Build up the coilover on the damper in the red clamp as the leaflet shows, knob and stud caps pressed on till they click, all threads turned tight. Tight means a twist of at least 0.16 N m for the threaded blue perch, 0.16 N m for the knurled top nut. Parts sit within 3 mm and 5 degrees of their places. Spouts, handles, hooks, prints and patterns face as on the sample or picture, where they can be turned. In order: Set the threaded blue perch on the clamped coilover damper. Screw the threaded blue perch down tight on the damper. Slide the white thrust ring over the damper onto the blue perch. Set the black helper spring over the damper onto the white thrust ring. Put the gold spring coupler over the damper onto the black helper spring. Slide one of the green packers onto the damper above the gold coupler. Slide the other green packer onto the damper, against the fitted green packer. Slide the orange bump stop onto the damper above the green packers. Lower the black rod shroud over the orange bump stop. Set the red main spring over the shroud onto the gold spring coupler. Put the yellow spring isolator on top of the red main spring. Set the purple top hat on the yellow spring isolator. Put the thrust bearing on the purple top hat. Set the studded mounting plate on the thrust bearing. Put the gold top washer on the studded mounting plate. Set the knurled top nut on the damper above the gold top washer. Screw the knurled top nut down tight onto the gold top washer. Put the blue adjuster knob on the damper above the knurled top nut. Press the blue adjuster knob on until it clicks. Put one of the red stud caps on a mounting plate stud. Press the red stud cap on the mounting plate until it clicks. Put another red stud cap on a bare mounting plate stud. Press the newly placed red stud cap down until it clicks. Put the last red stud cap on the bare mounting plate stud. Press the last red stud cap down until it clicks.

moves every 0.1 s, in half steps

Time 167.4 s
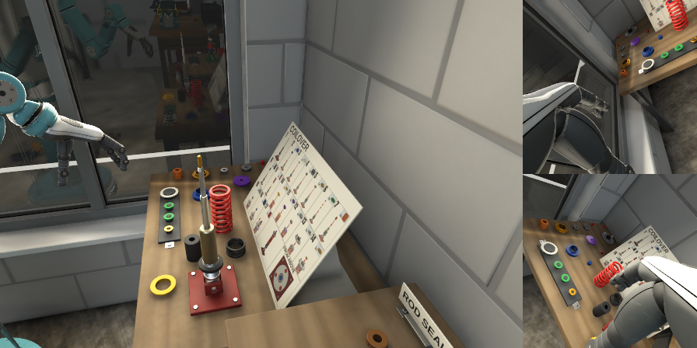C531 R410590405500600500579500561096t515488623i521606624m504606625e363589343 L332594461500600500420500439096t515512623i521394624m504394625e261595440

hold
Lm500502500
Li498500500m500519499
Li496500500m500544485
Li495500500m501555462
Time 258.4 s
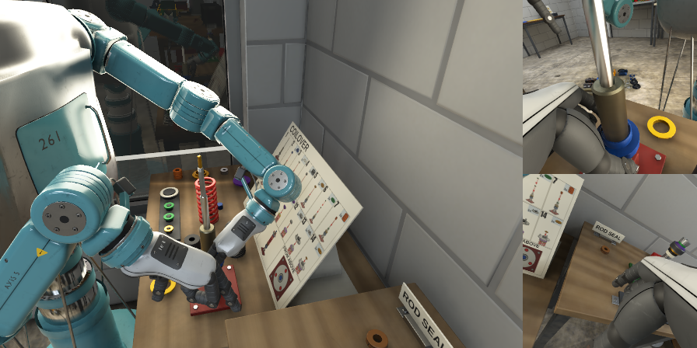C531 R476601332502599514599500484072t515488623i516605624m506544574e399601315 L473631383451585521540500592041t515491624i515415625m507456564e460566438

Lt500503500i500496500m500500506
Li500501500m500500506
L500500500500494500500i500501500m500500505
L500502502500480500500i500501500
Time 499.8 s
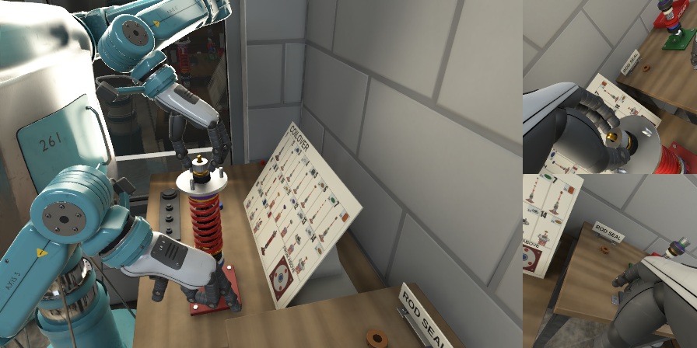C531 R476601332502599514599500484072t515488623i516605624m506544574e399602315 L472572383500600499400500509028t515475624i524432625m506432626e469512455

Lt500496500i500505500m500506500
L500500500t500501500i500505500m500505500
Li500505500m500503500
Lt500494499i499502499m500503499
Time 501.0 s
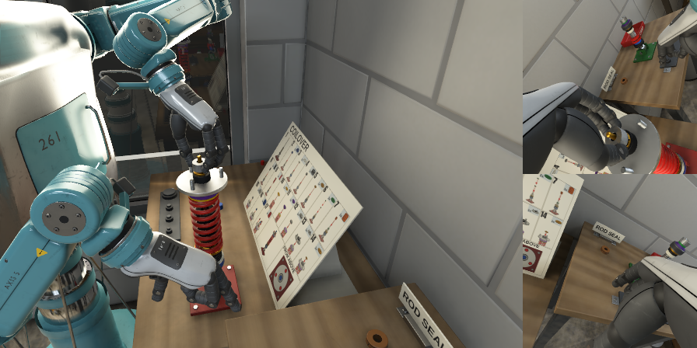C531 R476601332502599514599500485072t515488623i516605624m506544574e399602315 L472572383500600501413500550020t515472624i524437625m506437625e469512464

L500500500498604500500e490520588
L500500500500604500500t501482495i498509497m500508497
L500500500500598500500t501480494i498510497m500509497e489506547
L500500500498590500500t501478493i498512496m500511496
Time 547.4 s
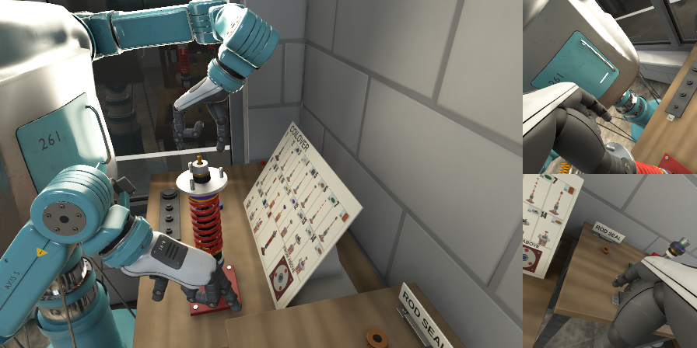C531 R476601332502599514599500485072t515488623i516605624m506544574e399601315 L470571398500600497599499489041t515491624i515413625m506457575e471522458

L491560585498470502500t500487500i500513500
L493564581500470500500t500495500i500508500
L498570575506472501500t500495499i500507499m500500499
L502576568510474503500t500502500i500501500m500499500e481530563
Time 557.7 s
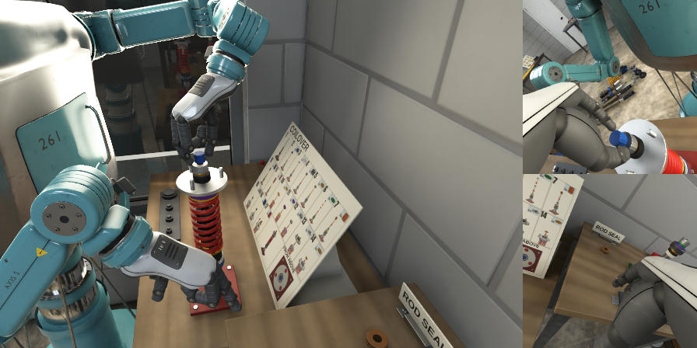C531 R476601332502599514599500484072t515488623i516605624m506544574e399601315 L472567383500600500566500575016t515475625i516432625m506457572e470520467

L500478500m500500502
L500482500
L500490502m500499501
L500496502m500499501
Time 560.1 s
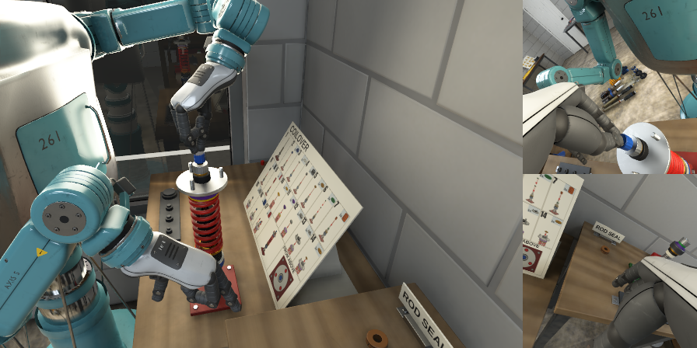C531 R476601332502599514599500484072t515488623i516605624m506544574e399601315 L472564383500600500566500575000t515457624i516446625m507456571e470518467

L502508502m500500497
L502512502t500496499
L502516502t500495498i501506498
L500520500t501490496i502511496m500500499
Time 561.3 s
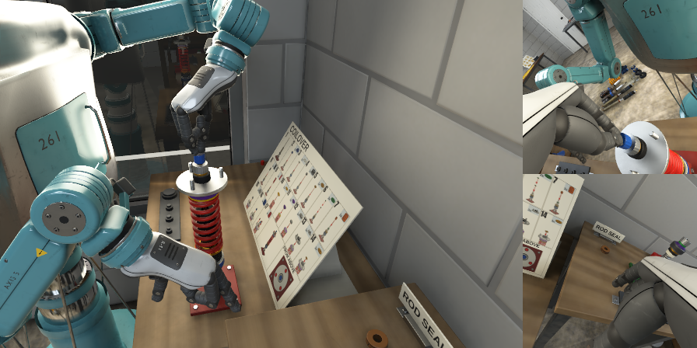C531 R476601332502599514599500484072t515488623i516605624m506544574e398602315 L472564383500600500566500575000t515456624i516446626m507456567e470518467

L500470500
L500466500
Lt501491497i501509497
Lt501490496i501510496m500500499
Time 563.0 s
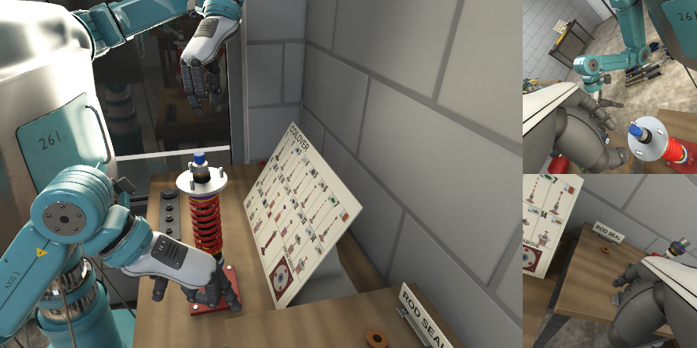C531 R476601332502599514599500484072t515488623i516605624m506544574e399601315 L476549394506600498534500594017t515475624i516431625m507456572e464508482

L512502539497462494500m499500502e468480556
L514502539499462494500t500499500i499501500e467480550
L514502539499462494500m500500501e467482546
L514502539499462494500i500501500
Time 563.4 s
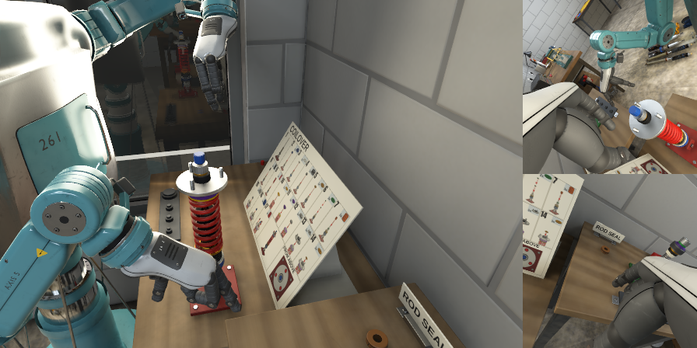C531 R476601332502599514599500484072t515488623i516605624m506544574e399602315 L479549402511599499506500600017t515475624i515431625m506456574e457504493

L514500539499462492500
L514500537501460492500
L514502537501460494500
L514504539501462494500
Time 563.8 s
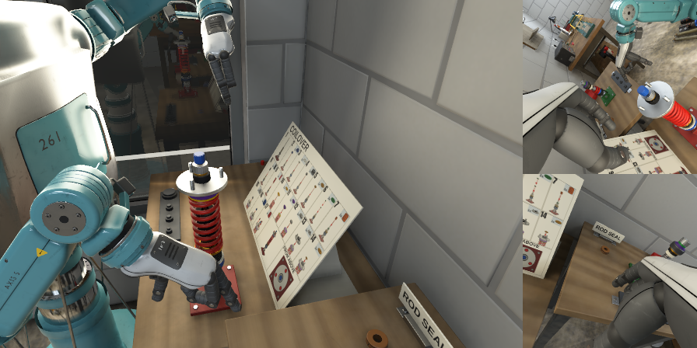C531 R476601332502599514599500484072t515488623i516605624m506544574e399602315 L482549409515599503481500598016t515475624i515431625m506456574e451501500

L515506543502462496500
L518510548502460496500e472490523
L520516552502460496500e472492523
L520520556502460498500
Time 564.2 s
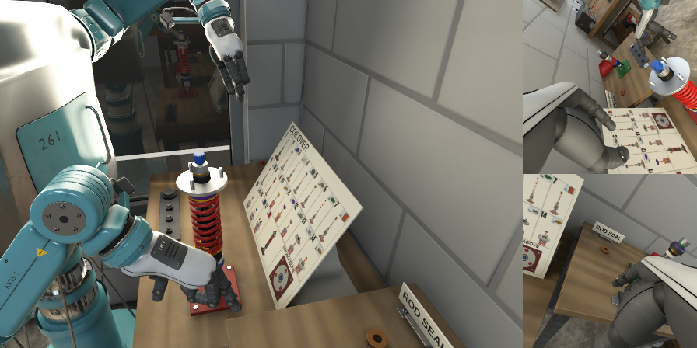C531 R476601332502599514599500484072t515488623i516605624m506544574e399601315 L486551419517598508454501589016t515475624i515431625m506456574e445499506

L521526562502460500500
L524532568502460500500
L526536572500462500500
L527540577498462502500
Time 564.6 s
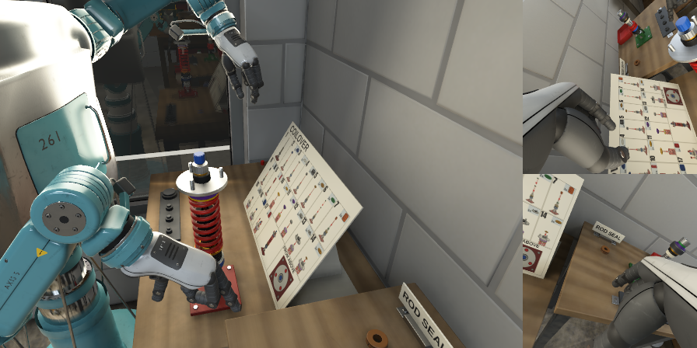C531 R476601332502599514599500484072t515488623i516605624m506544574e399602315 L491559435513598513428501570016t515475624i515431625m506456574e440503512

L528546585498460502500
L530552589498460502500e472540535
L530556591496462502500e470548536
L531558593494464503500e468552534
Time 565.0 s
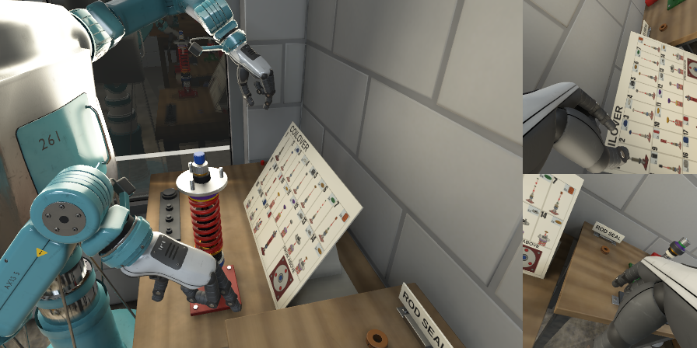C531 R476601332502599514599500484072t515488623i516605624m506544574e399601315 L498570454507599513411500546016t515475624i515431625m506456574e434513520

L529558595494464503500e467550530
L529558595496464502500
L531558593494464503500
L531558593494464501500
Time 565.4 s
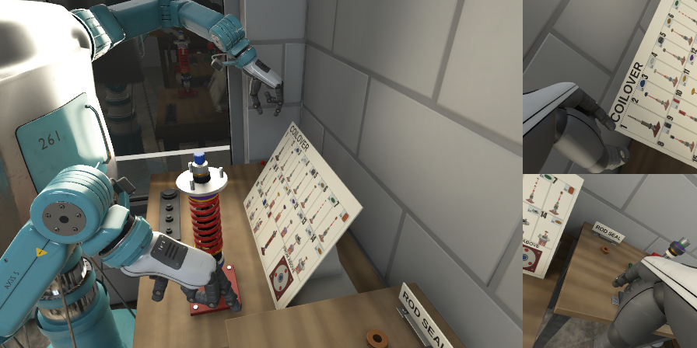C531 R476601332502599514599500484072t515488623i516605624m506544574e398601315 L504582474502600510402500522016t515475624i515431625m506456574e428522525

L529558595494464501500
L529558595494464501500
L529558593494464501500
L529558593496464498500
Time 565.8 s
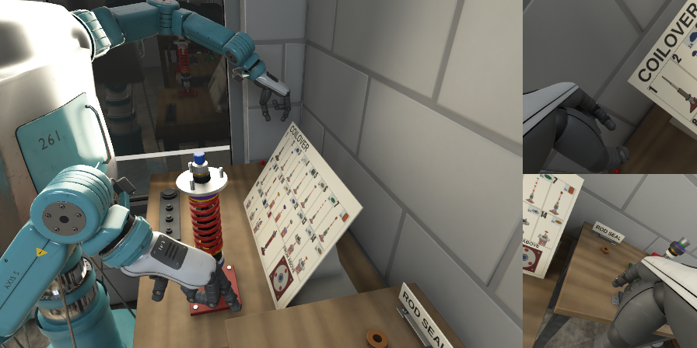C531 R476601332502599514599500484072t515488623i516605624m506544574e398601315 L510595494499600505400499495016t515475624i515431625m506456574e425527527

L529558595496464498500
L529558595494464499500
L527558594494464497500
L518562591496464496500
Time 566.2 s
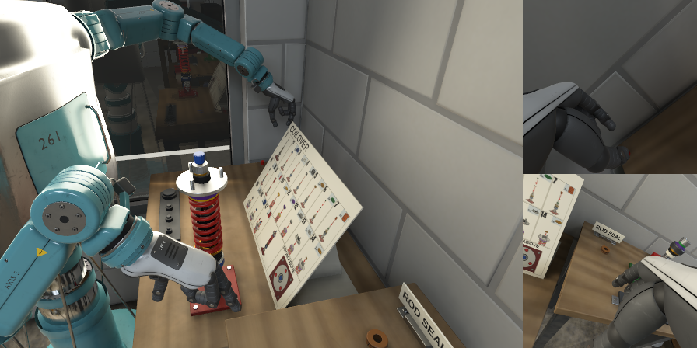C531 R476601332502599514599500484072t515488623i516605624m506544574e398601315 L516607514500600500405500469016t515475624i515431625m506456574e428530526

L504568586496466496500
L482574574496470496500
L457578561496472496500e485530506
L437578545496478496500e473528511
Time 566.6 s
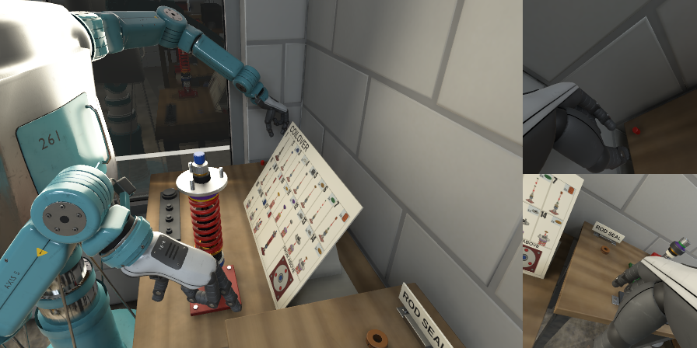C531 R476601332502599514599500484072t515488623i516605624m506544574e398601315 L510623529502600497414500449016t515475624i515431625m506456574e428535526

L427574534498482498500e469520512
L434562522498486498500e475514509
L451544514498490498500e483510506
L469526510e490506503
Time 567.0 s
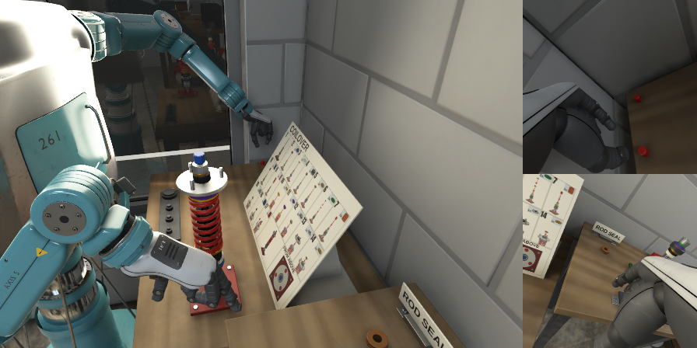C531 R476601332502599514599500484072t515488623i516605624m506544574e398601315 L498635533503600495419500442016t515475624i515431625m506456574e423538528

L486512504500498500500e492506503
Le500502500
hold
hold
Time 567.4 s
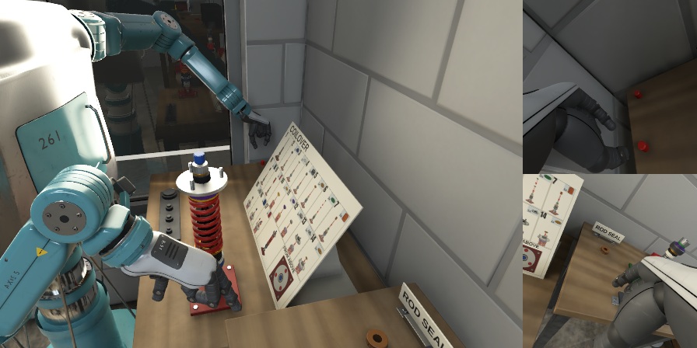C531 R476601332502599514599500484072t515488623i516605624m506544574e399601315 L497636534503600496419500441016t515475624i515431625m506456574e422539528

L504522496
L509540493
L511548493
L507546493
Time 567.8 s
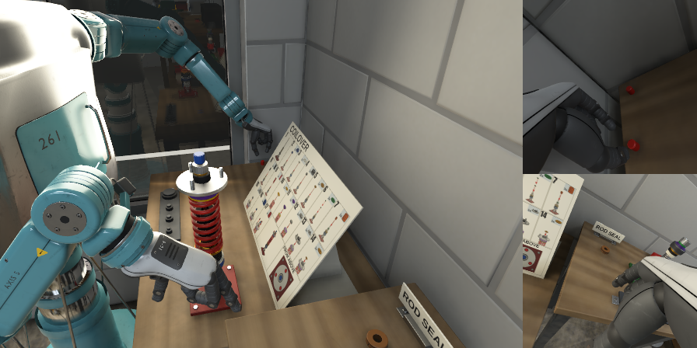C531 R476601332502599514599500484072t515488623i516605624m506544574e398601315 L499642532503600495419500442016t515475624i515431625m506456574e427542526

L504542496
L502536498
L502532500
L502528498
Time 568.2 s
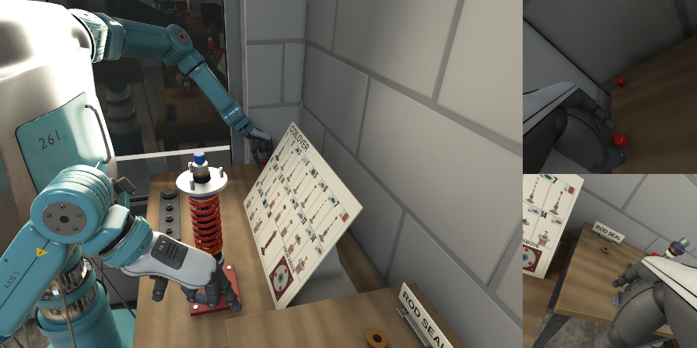C531 R476601332502599514599500484072t515488623i516605624m506544574e398601315 L499651532503600495419500441016t515475624i515431625m506456574e431547523

L502516498
L500504500
hold
Lt500498500i500502500
Lt500496500i500505500
hold
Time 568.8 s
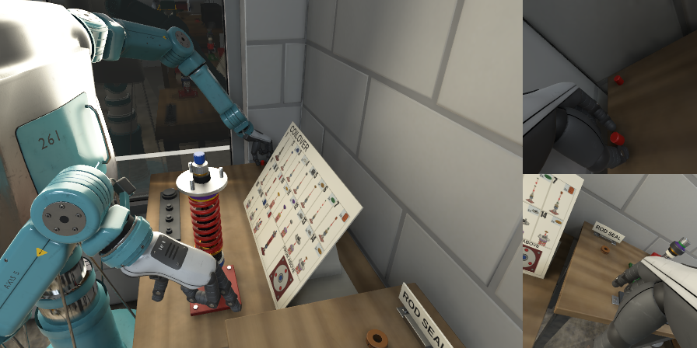C531 R476601332502599514599500484072t515488623i516605624m506544574e398601315 L499653532503600495419500441014t515473624i515433625m506456574e432549522

Lt500496500i500505500
Lt500497500i500505500
Lt500497500i500505500
Lt500497500i500505500
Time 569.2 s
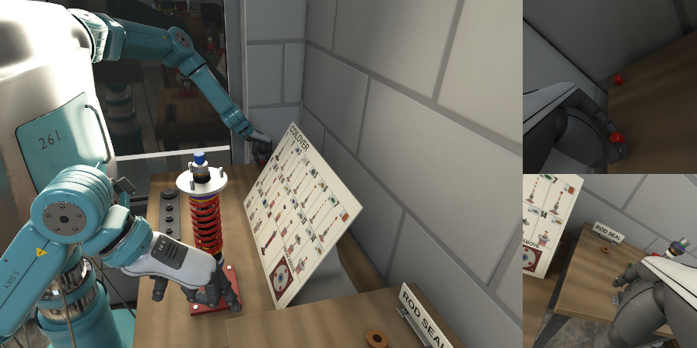C531 R476601332502599514599500484072t515488623i516605624m506544574e398601315 L499653532503600496419500441006t515469624i516439626m506456574e432549522

Lt500497500i501505500
Lt500496500i501506500
Lt500497499i501504498
Lt500492497i501509496m500500497
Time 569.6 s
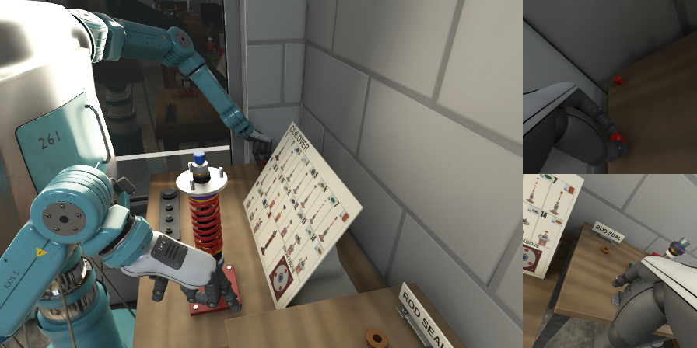C531 R476601332502599514599500484072t515488623i516605624m506544574e398601315 L499652532503600496419500441004t515468625i516443626m506456574e432549522

Lt501487496i502512495
Li502511496m500500497
Li502511496m500500497
Lm500500497
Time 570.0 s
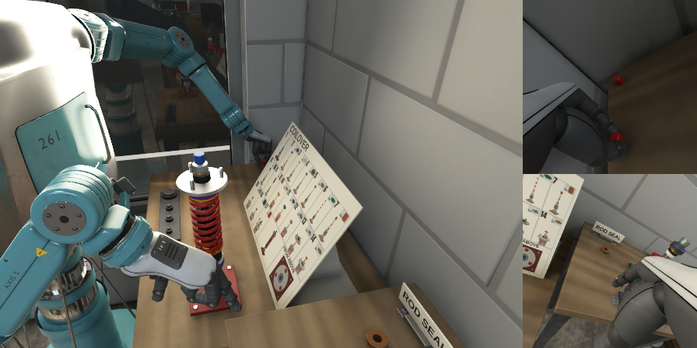C531 R476601332502599514599500484072t515488623i516605624m506544574e398601315 L499653532503600496419500441002t515467624i516443625m507456570e432549522

Lm500500497
hold
Lm500500497
L500488500
L502468500
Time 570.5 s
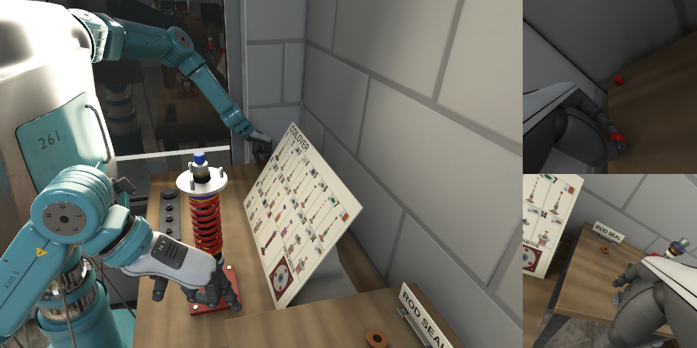C531 R476601332502599514599500484072t515488623i516605624m506544574e398601315 L499652532503600496419500442002t515467624i516443625m507456566e431548522

L505448489t502488496m500500497
L509436471500504500500
L515426454500506500500
L522420441500506500500
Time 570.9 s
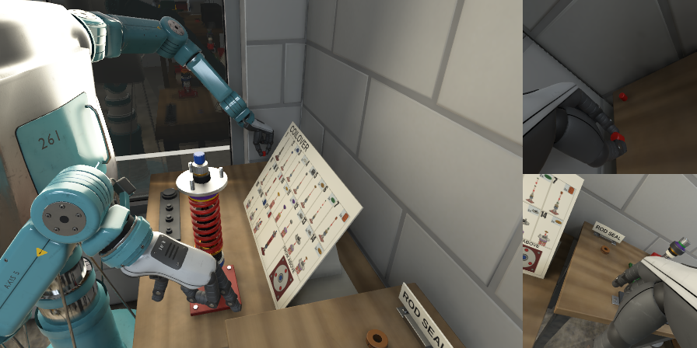C531 R476601332502599514599500484072t515488623i516605624m506544574e398601315 L501639526503600496418500443002t516466624i516443625m507456563e427541526

L525418433500508500500
L524418431498508500500e498472504
L525416433498508500500
L525416433500508502500
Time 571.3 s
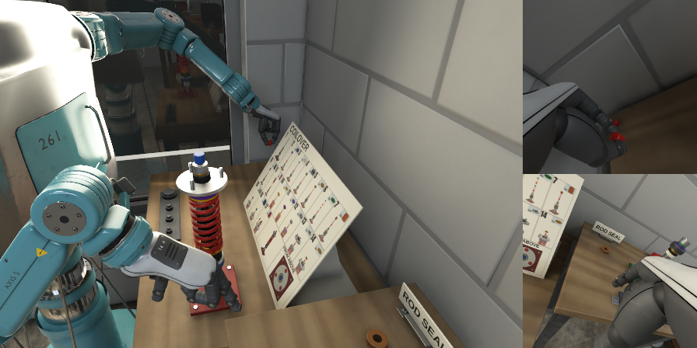C531 R476601332502599514599500484072t515488623i516605624m506544574e399601315 L506623514504600495415500447002t516466624i516443625m507456563e426536527

L523418433500508502500
L524418431500508500500
L524418431500508500500
L520418429500508500500
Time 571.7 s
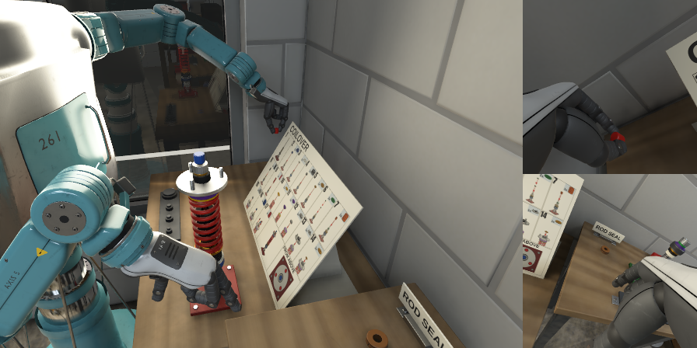C531 R476601332502599514599500484072t515488623i516605624m506544574e399601315 L511604498503600495412500453002t516466624i516443625m507456563e429532526

L514420426500508500500
L505424421500506500500e532472482
L495430416498506500500e530470483
L486436413
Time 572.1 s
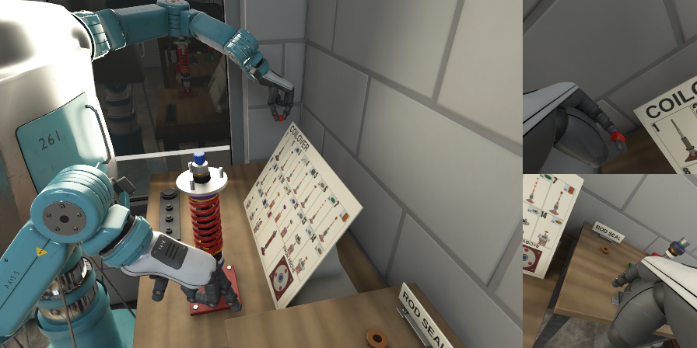C531 R476601332502599514599500484072t515488623i516605624m506544574e399601315 L512587481503600495410501457002t516466624i516443625m507456563e435527522

L476444412500504502500
L468450409
L457458408
L450466409e539472467
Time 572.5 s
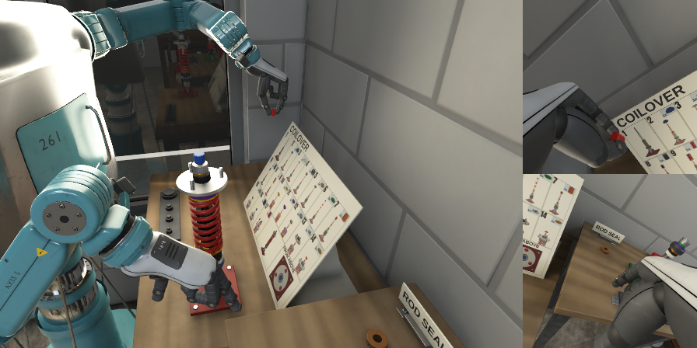C531 R476601332502599514599500484072t515488623i516605624m506544574e399602315 L505576462502600495409500459002t516466624i516443625m507456563e443523517

L444472410e544466459
L440478410
L436480413
L436482413
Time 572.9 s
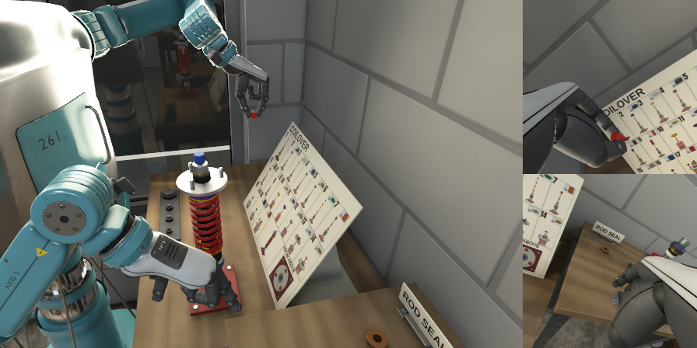C531 R476601332502599514599500484072t515488623i516605624m506544574e399601315 L494572445503600495409500459002t516466624i516443625m507456563e452516506

L438482410500498500500
L441482408e550464408
L445482406e539444397
L449482403498502502500e528444390
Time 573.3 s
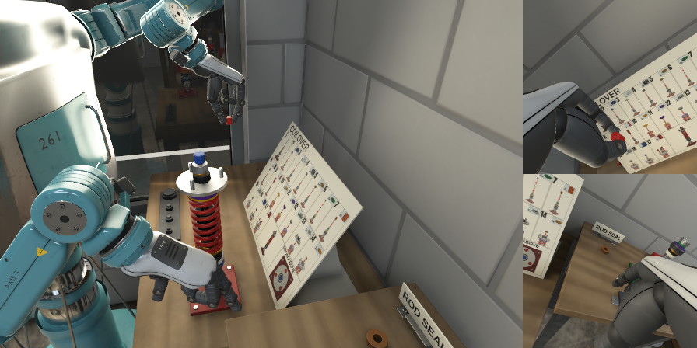C531 R476601332502599513599500484072t515488623i516605624m506544574e399601315 L480567424503600495409501458002t516466624i516443625m507456563e462508487

L453484401e516440388
L459484400500504500500e507448384
L461484402500504500500e497456388
L463484404e488460395
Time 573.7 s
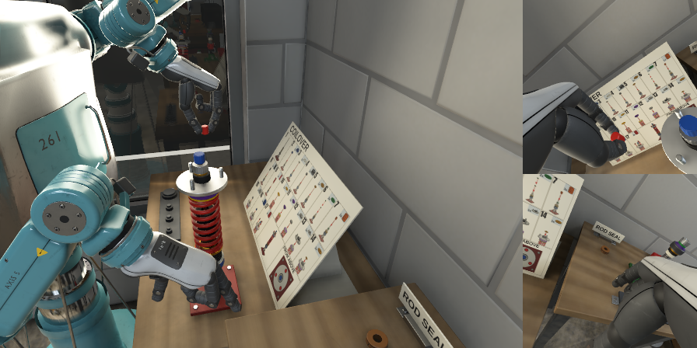C531 R476601332502599513599500484072t515488623i516605624m506544574e399602315 L471564406503600496408501460002t516466624i516443625m507456563e464497463

L471496419e488476413
L480516446500502500500
L489532473
L497538490498502500500
